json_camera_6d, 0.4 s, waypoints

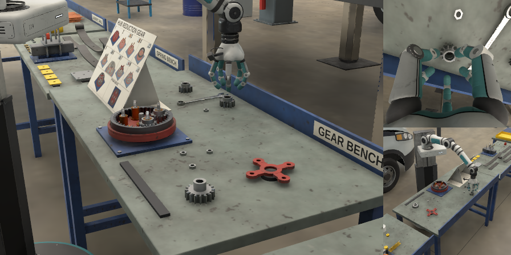R 131 -151 1747, 1 93 37, 13 -36 92, 59, tips 0 -37 146, 36 -12 146, 22 30 146, -22 31 147, -36 -12 147. Base. Camera 584, -2 -93 -37
{"arm": {"position": [0.131, -0.151, 1.747], "rotation": [-0.992, -0.034, 0.124, 0.127, -0.364, 0.923], "gripper": 0.059, "thumb": [0.000, -0.037, 0.146], "index": [0.036, -0.012, 0.146], "middle": [0.022, 0.030, 0.146], "ring": [-0.022, 0.031, 0.147], "little": [-0.036, -0.012, 0.147]}, "base": [0.000, 0.000, 0.000]}

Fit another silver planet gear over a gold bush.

{"arm": {"position": [0.127, -0.127, 1.760], "rotation": [-0.992, -0.033, 0.124, 0.127, -0.363, 0.923], "gripper": 0.059, "thumb": [0.000, -0.038, 0.146], "index": [0.036, -0.012, 0.146], "middle": [0.022, 0.030, 0.147], "ring": [-0.022, 0.031, 0.147], "little": [-0.036, -0.012, 0.147]}, "base": [0.000, 0.000, 0.000]}
